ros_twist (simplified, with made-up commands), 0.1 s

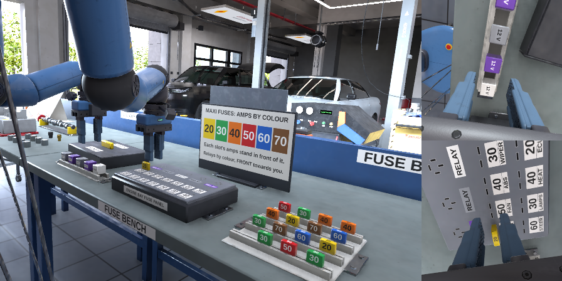R 442 70 963, 0 0 -100, -100 -3 0, 24. L 365 306 983, 0 0 -100, 100 3 0, 44. Base. Camera -115 -656 1176, 73 66 -18, 68 -73 5

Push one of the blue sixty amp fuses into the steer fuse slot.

right_twist: {linear: {x: 0.001, y: -0.248, z: 0.010}, angular: {x: 0.00, y: 0.00, z: 0.00}}
right_gripper: {position: 0.024}
left_twist: {linear: {x: 0.000, y: 0.000, z: 0.000}, angular: {x: 0.00, y: 0.00, z: 0.00}}
left_gripper: {position: 0.044}
cmd_vel: {linear: {x: 0.000, y: 0.000}, angular: {z: 0.00}}
